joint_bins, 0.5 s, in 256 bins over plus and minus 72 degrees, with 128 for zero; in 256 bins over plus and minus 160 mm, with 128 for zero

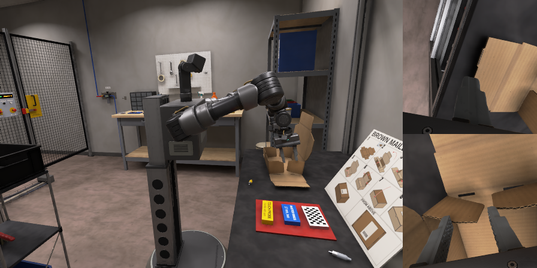R joints 115 10 -116 97 -65 10 89, 567 -92 80, 21 0 -98, -98 4 -21, 47. L joints 105 42 -110 86 -68 25 -41, 574 296 53, -1 -32 -95, 3 -95 32, 0. Torso joints 661. Base. Camera 281 -1149 476, -13 96 -24, 99 13 -5

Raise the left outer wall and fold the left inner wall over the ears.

128 128 128 128 128 128 128 117 123 127 127 126 133 125 121 0 128 128 128 128
